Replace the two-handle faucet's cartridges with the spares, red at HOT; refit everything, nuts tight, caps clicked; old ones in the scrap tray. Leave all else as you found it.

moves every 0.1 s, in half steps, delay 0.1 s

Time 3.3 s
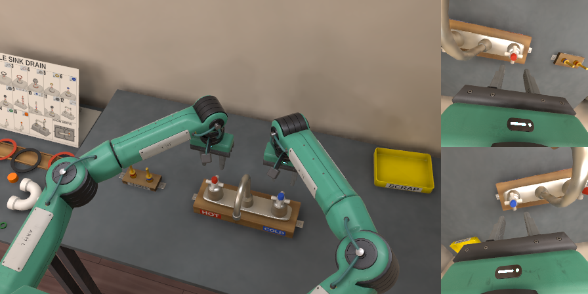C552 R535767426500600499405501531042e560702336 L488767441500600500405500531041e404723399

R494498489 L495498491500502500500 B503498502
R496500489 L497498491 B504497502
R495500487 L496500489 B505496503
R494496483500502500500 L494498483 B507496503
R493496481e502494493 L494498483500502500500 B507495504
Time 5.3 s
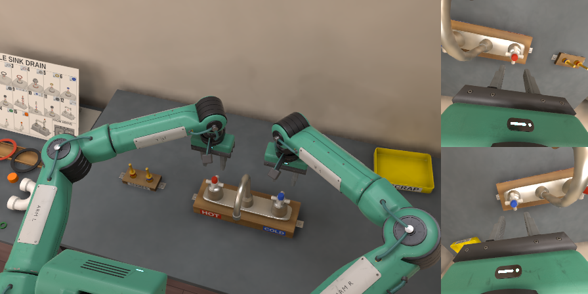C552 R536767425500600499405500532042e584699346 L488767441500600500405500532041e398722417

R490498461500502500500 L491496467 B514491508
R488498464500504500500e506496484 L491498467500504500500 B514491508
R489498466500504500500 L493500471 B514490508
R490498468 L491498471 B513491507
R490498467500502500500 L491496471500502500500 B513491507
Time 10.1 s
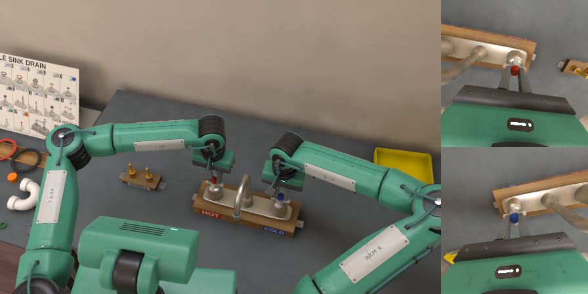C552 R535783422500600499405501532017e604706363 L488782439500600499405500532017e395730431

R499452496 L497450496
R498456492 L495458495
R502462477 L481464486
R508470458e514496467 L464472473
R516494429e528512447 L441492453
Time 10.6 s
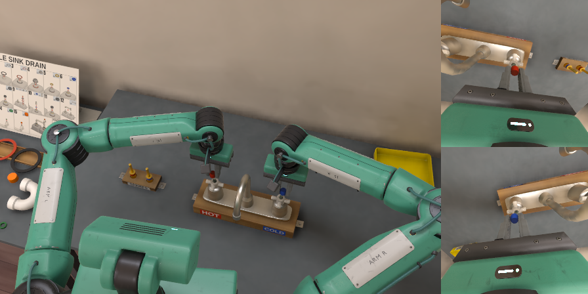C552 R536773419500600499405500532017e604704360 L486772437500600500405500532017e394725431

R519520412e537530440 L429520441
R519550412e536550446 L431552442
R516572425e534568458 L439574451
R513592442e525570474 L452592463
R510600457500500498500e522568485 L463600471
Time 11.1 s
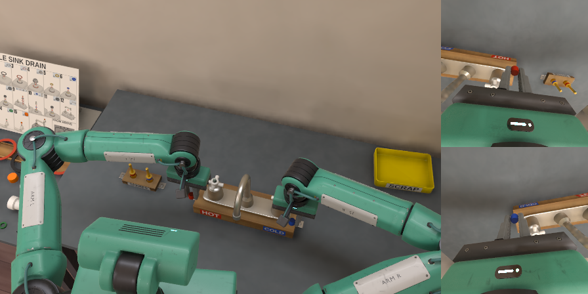C552 R540784400500600499405500532017e613714346 L470783424500600500405500532017e378729429

R506604470e512560500 L475606478
R502602481 L483604487
R500588490e503542514 L491588494
R499568496e501538514 L495570497
R500542498 L498542498
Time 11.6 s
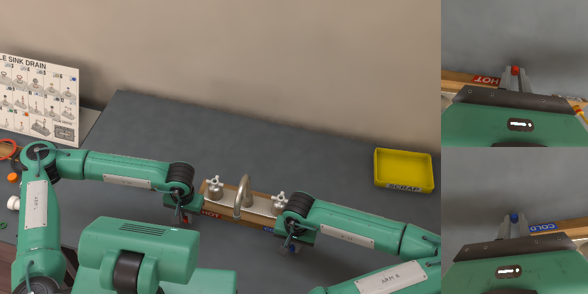C552 R542809394501600499405501532017e617729345 L465809420500600499405500532017e373743429

R498522498 L498524498
R498508498
hold
R498506498
hold
hold
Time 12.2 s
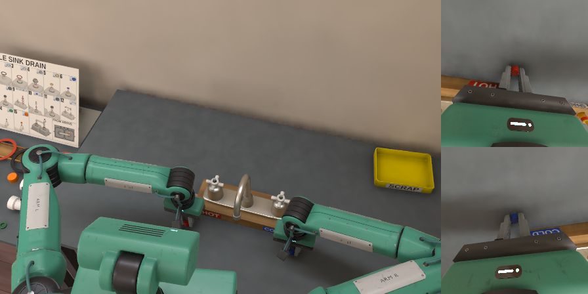C552 R542813394501600499405501532017e617732346 L465813420500600499405501532017e373747429

R498502498 L498502498
R498498498500500500518 L498500498500500500518
L498498498
hold
hold
R497492496 L499494496
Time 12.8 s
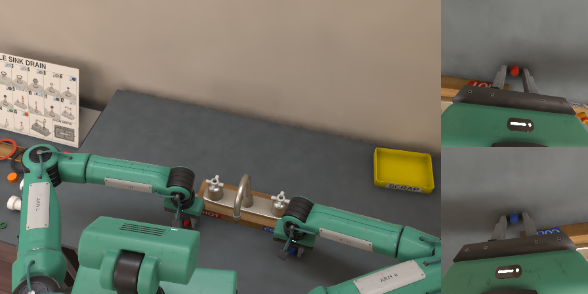C552 R542813394501600499405501532035e617732346 L465813421500600499405501532035e373747429

R498474498500498500500 L500476498502502500500
R498450500500494500507 L500450500500506500507
R497420505500482500500 L502420502500518500500
R496398509500470500517e498466492 L507400507500530500511
R492390522500462500500e491458508 L519392514500538500500
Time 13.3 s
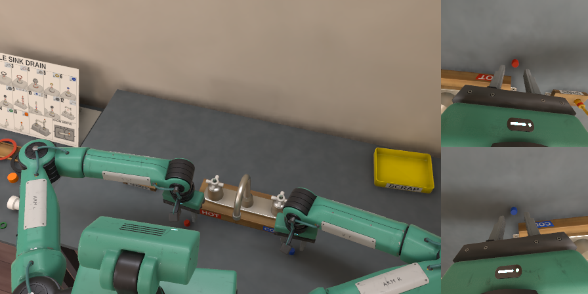C552 R542801395500600499403501523051e617730344 L466801421500600500408500540052e373742429

R488394539500458500506e483452528 L529394525500540500506
R483406558500454498500 L546406538500544500500
R478422574500452498500 L559422547500546500500
R475448587500450500500 L568448556500548500500
R475476589500452500500 L569474558500548500500
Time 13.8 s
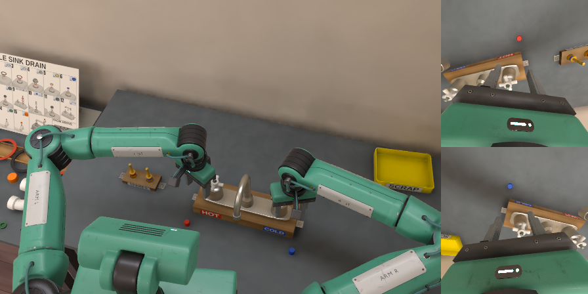C552 R538777409501600499401501483058e613718352 L478777430500600499431501572058e382729430

R481506569502456500500e469490559 L554506544500544500500
R486528542502464500500e481502538 L534530526500536500500
R493546518502480500500e492514522 L512548510502520500500
R496554503e497520515 L502554502
R498542498 L498544498
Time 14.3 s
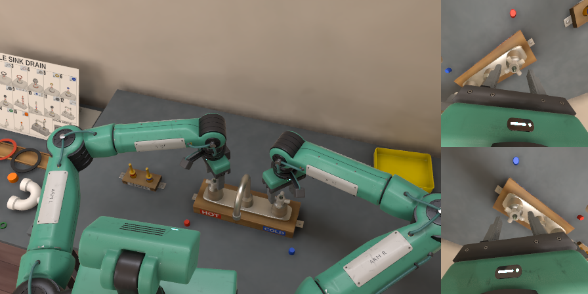C552 R535783422501600500411501455058e606716364 L488782439500600499455501589058e395731431

R498526498500500500460 L498526498500500500460
R500510498500500500460 L497512496500500500460
R500502498500500500460 L497502496500500498460
R500500498500500500490 L498500500502500498490
R500500498500500500490 L498500500500500500490
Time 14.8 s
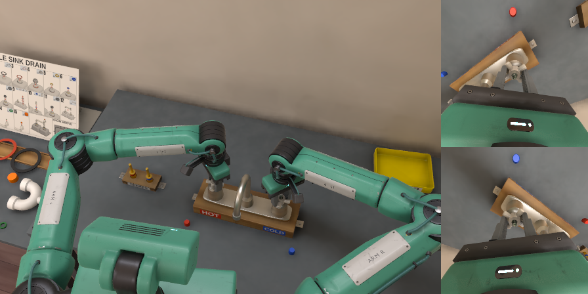C552 R535788422501600500411501455033e607719365 L488787438500600499455501589033e395735432

R500500498500500500490 L498500500500500500490
R500500498500500500490
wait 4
R499478496 L500480500
R499456496 L500458500
R499424496 L500426500
R499402494e496462491 L500398498e503444493
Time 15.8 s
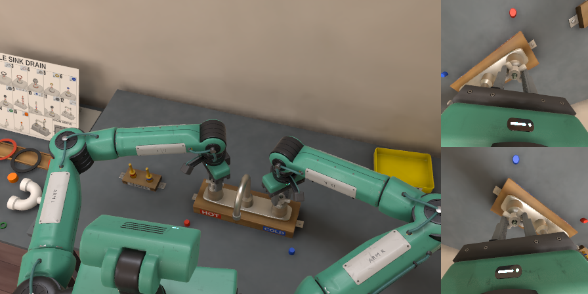C552 R535786422500600498411499455033e607719365 L488786438499600497455502589033e395734432

R498404490 L497398495
R494402483 L493414485
R489454464 L484462462
R483502446 L477494446
R477536429e513512481 L470524431
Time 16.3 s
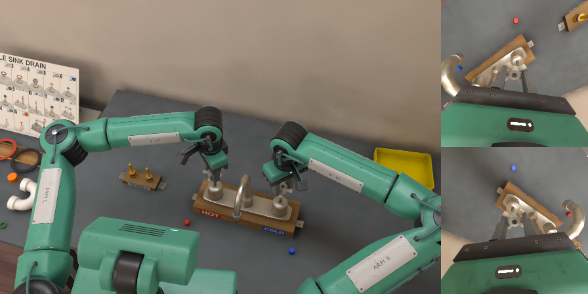C552 R534768417501600500411501455033e607712361 L486769433500600500455500589033e394724431

R476550421e513514481 L468546425
R477568427 L470572431
R482586440 L476586444
R487596458 L484596460
R490602469e501536516 L488600472
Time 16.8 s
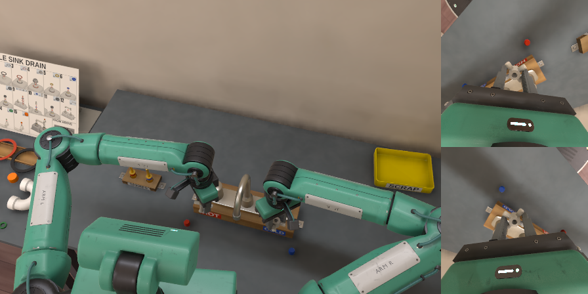C552 R529785400501600500411501455033e610717358 L479786417500600499455501589033e387731431

R492602481e497534523 L490602482
R495596487e495536524 L491598487
R496580493 L494580493
R499562496 L497560496
R500540498 L500536498
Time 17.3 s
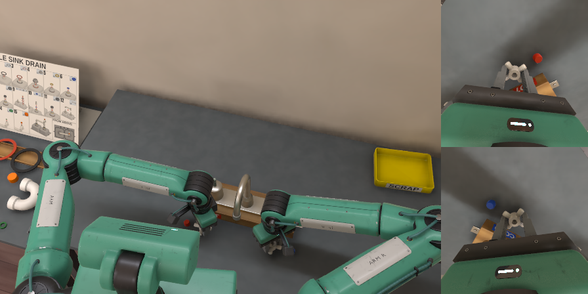C552 R528810396500600500411500455033e610727362 L478810414500600499455501589033e387746431

R498522498 L499522496
R498508500 L498512498
hold
hold
R500502500 L498506500
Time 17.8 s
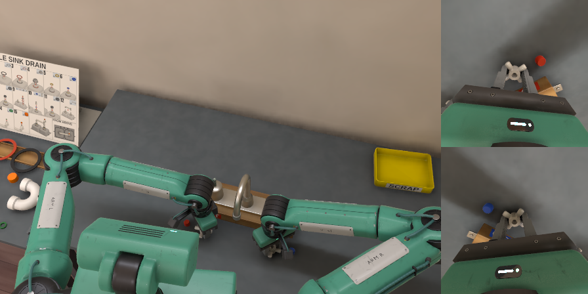C552 R528813396500600500411500455033e609729364 L478813413500600499455501589033e387748431

R500498500500500498518 L498500500502500500518
hold
L498498498
R497494496502500500500 L497494496500500500500
R497492496 L498492498
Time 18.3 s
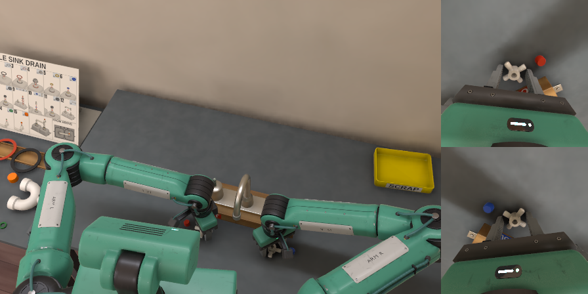C552 R528813396501600499411501455051e609729364 L478813413500600499455501589051e387748431

R498476498 L498476498
R498452498500502500505 L498452500500498500505
R498422502500516500500e505466483 L500422502500486500500e500452502
R499402506500530500512e502456481 L503402505500472500508
R504392518500538500500e500454482 L507392517500462500500
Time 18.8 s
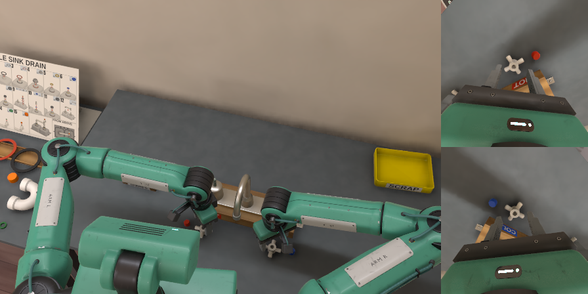C552 R528802397501600500408501462064e610726361 L478801414500600499449501586064e387743431

R508396529500540500505e497460486 L510396531500458500506
R512404551498544500500e493464497 L518406549500456500500
R515420566498548500500e487466509 L523420563500454500500
R520444580500550500500 L528444578500452500500
R521472584500550500500 L530470580502452500500
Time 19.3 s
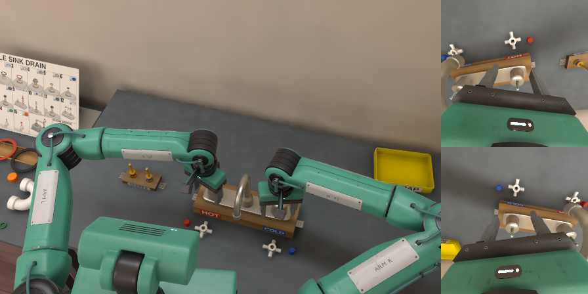C552 R531778409501600499400501500070e609715359 L483777426500600499420501560070e389728431

R518502568500546500500 L523502565502454500500
R511526545502538500500 L515526544502462500500
R504546520502524500500 L506548521502476500500
R499558504e497516515 L501560504
R498564498e498518513 L497564496
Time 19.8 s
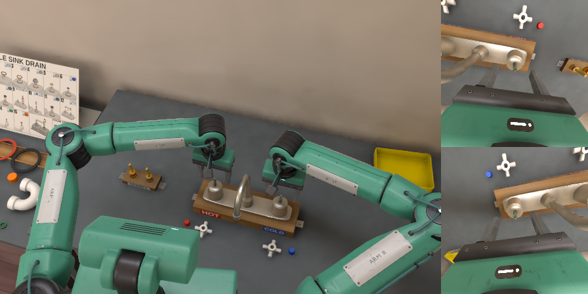C552 R535783422500600499405501532070e606715364 L488782439500600500405500532070e395729431

R498558498e498520513 L497560496
R498544498e500518510 L498544498
R498524498500500500460 L498524498500500498460
R500510498500500500460 L498510498500500498460
R498502498502500500460 L498502498500500500460
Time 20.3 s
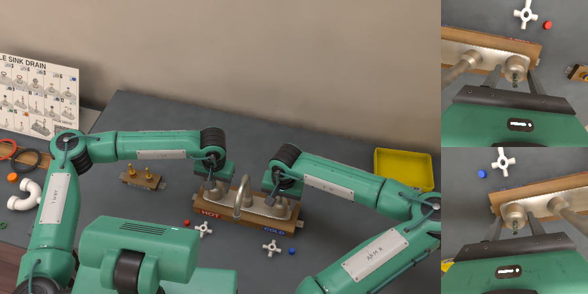C552 R535795422500600499405501532047e606719366 L488794439501600500405501532049e395736432

R498498498502500500490 L498498498500500500490
R500498498500500500490 L498498498500500500490
R500498498500500500490 L498498498500500500490
hold
hold
hold
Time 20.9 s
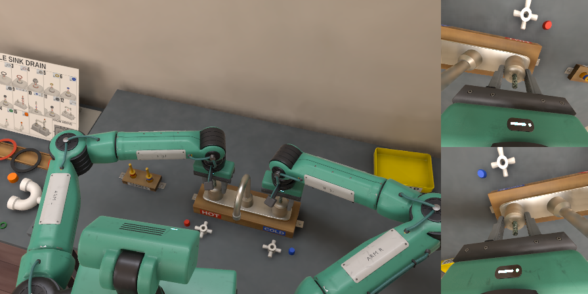C552 R535795422500600500405500532044e606720366 L488794439500600499405501532045e395736432

hold
R498478498 L498484498
R497454496 L498466498
R497428496 L498444498
R497416496e496468491 L499430496
R500414498 L499424496
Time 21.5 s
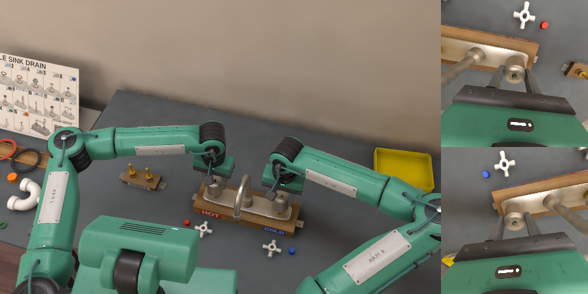C552 R535784422500600500405500532044e607717365 L488786439500600500405501532045e395733432

R500420498500504498500 L498426498
R505440503500528500500 L498436500500498500500
R514458507500556500500e496482493 L496448503500492500500
R527476515498574500500e500486490 L491460514500480500500
R539484521500580500500e504496489 L483470528500468500500
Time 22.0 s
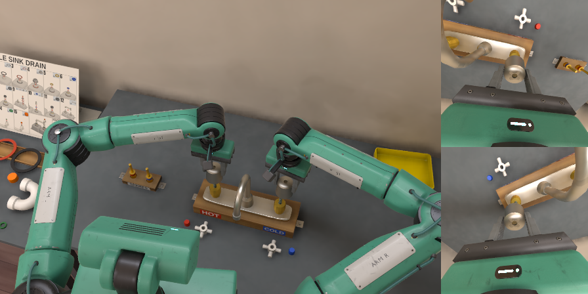C552 R537769423500600499417501556044e606710362 L488770439500600500404500528045e395724430

R548496525500582500500e508504488 L473484548500458500500
R552504526500582500500e508506488 L466498566502452500500
R553514528500582500500e506506491 L462514575502450500500
R553522528500582500500e505510495 L462528573502452500500
R553532528500584500500e505512497 L464542566500454500500
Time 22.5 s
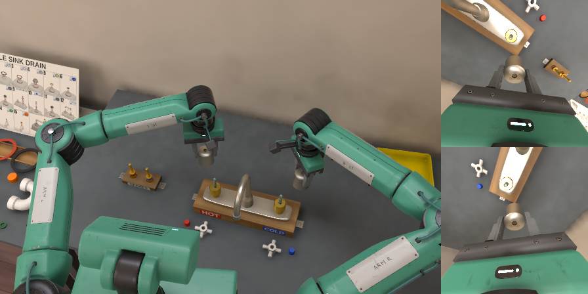C552 R551770431500600499477501597044e608711358 L481770455500600500401500488045e391723430

R550540525502584500500e504514501 L469554559500456500500
R543550522502582500500e503514504 L475566548502458500500
R537558521500582500500 L477572539502460500500
R532566516500582500500 L481580528502462500500
R525572513500582500500 L488580521502464500500
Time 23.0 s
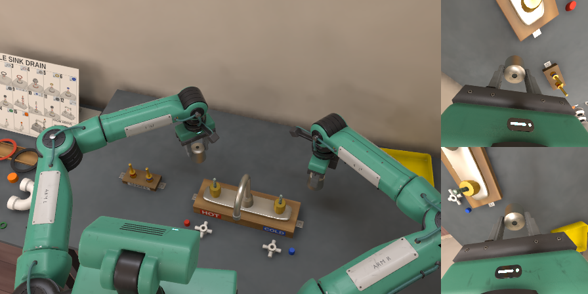C552 R563783437499600499550501587044e609714357 L474786469500600500413500452045e388730431

R518578509502582500500 L492578512502466500500
R511578506502578500500e501536516 L495568505500470500500
R504570501500558500500e501536516 L496554499500482500500e506524501
R500558498500536500500 L497538496
R498538498500516500500 L498524498
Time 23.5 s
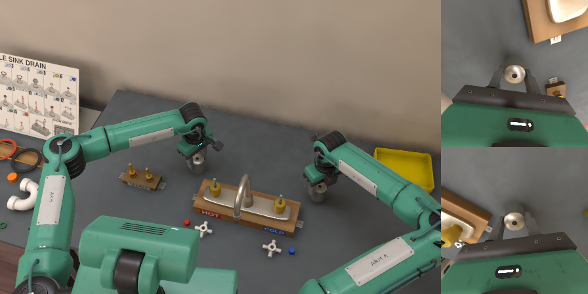C552 R567803439499600500591501541044e610722360 L473804471500600500427500432045e388740431

R498522498 L498514498
R498506498 L500504498
hold
R498502498500500500500
L498504498
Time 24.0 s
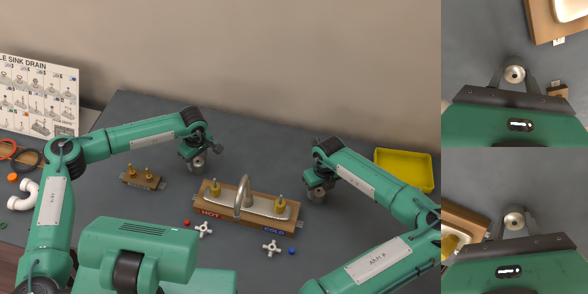C552 R566807439499600500593501537044e610724361 L473807471500600500427500432045e389741432

hold
R500500498
L498500498
R500498498500500500518 L498500498500500500517
hold
R498496498
hold
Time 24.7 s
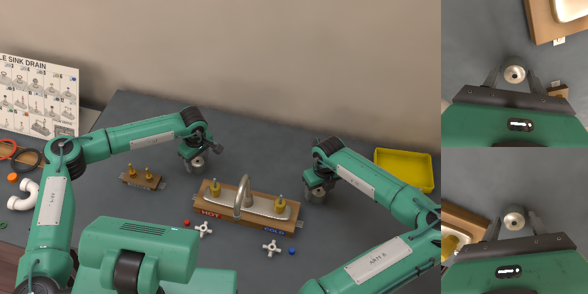C552 R567808439500600500593500536062e610724361 L473807471500600500427500432062e389741432

R497492496 L498492498
R497474496 L500482498
R497452496500506500500 L500466498500498498500
R495432497500532502500 L499444496500490498500
R491424494500562502497e496470493 L499428494500480500500
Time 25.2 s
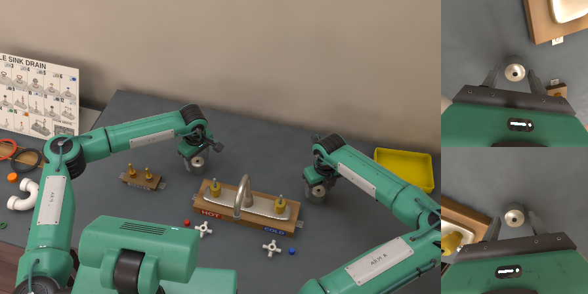C552 R567803439499600500594500535062e610723360 L473804471500600500427500432062e388740432

R482422489500578500500 L503420485500470500500
R474428485500584500500 L509418474500460500497
R466438482498588500500 L515422462500456500500
R459444478498588500500 L521430451500454500500
R452452473500588500500e489468504 L526444438500452500500
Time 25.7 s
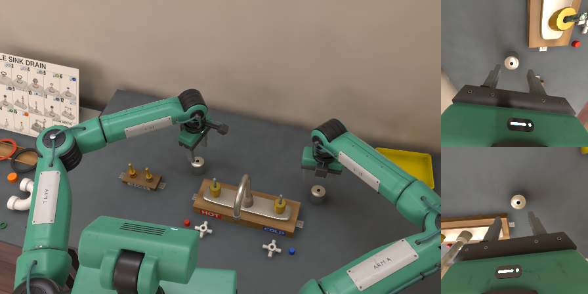C552 R562785437499600501595501469059e610716357 L475784467500600500449501414059e388730431

R447462470500588500500e489466504 L529456431500452500500
R443470469500588502500e486470509 L531468422500450500500
R443478469498588502500e484474513 L531482422500450500500
R443488469498588500500e483474516 L532496426500448500500
R443494469498588500500e481474518 L528508435500450500500
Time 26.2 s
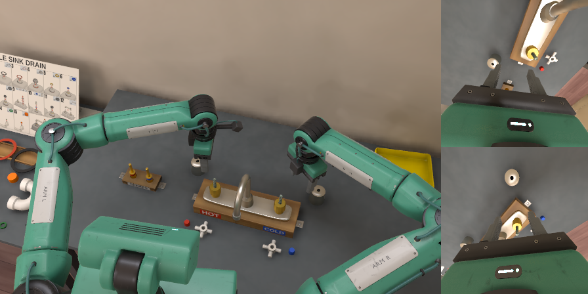C552 R549776430500600501545501411059e607709357 L483774449500600501491500400059e392722430

R445502470500588500500e481476518 L519520453500458498500
R450510473500588502500e483480518 L509528472500468498500
R462520481500582502500e485486517 L502540487500482500500
R477530486500572502500 L499548496
R488548492500544500500 L500554498e503522504
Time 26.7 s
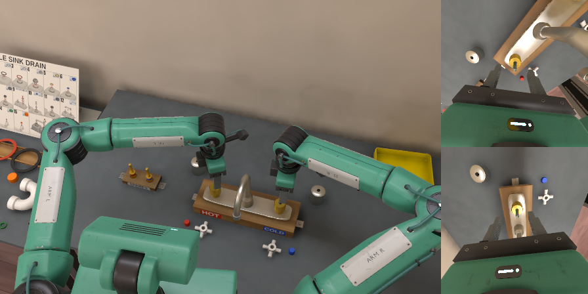C552 R536778423501600501470501405059e603703361 L488780438500600500524500403059e395723430

R495562497 L498554498e503522504
R498568498e493516526 L498548498e503526504
R498562498500500500500e484496524 L498538498
R498544498e482484520 L498524498
R498524498500500500460e484484513 L498514498500500500460
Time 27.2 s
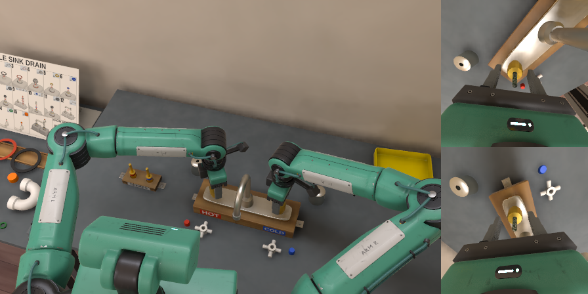C552 R535793422501600500452501412059e601704366 L488793439500600500524500403059e395729431

R500510498500500500460e491492508 L498506498500500500460
R500502498500500500460e497498505 L499500496502500500460
R498498498500500500465 L498498500502498500465
hold
hold
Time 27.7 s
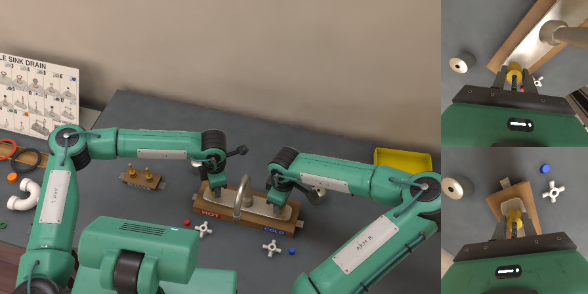C552 R535797422501600500452500412034e599702368 L488796438500600500524500403035e396730431

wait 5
R496498499e493494506
hold
hold
hold
R496498499502456500500e521550502 L498498500502458500500
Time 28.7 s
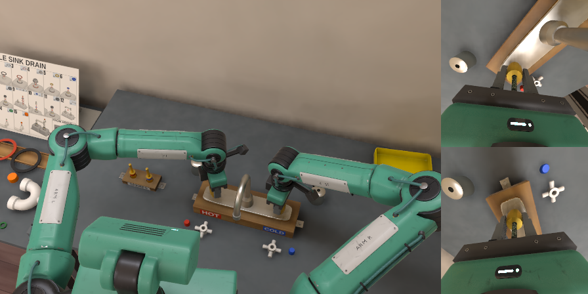C552 R535797422501600500452500412034e599701368 L488796438500600500524500403035e395730431

R496498499502412500500e538588498 L498498500502414500500
R498498498502390500500 L498498500502390500500
R498498498502388500500 L498498500502388500500
R496498499502390500500 L498498500504388499500
R496498499502392500500 L498498500504390499500
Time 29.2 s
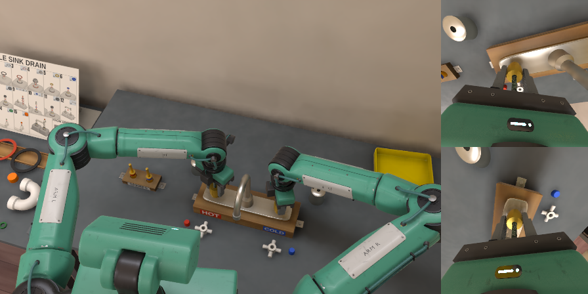C552 R535797422501600500519500402034e604713367 L488796438500600499580500441035e396728431

R496498499502388500500 L498498498502388502500
R498498498500388500500e502508500 L498498498502388502500
R498498498500390500500 L498498498502390502500e505482497
R497498496500390500500 L500498498502390502500
R497498496500390500500 L500498498502390502500
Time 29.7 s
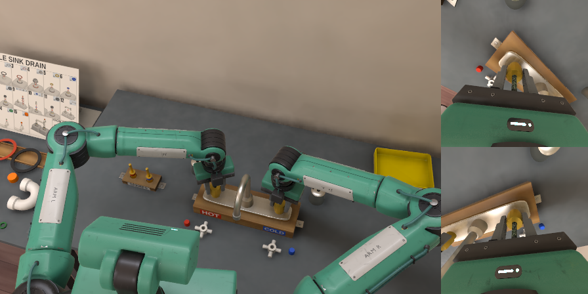C552 R535797422500600500592500462034e605716367 L488795438500600499594500534035e396726431

R497498496500390500500e502508502 L500498498502390502500
R497498496502390500500 L500498500500390500500
R497498496502404500510 L500498500500404500510
R497498496500478500509e497500505 L500498500500478500508
R500498498500558500500 L500500498500558500500
